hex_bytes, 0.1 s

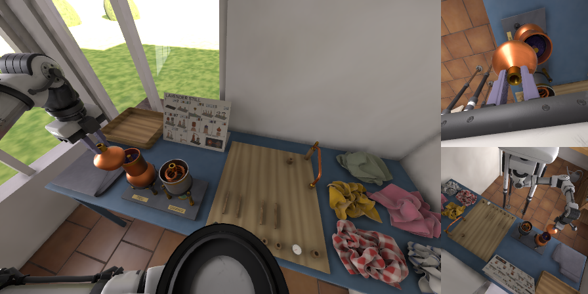R -375 342 315, 0 100 0, 27 0 96, 22. Base. Camera 701, 0 74 68, 100 0 0

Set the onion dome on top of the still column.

7FF870809800800800FFF800800800
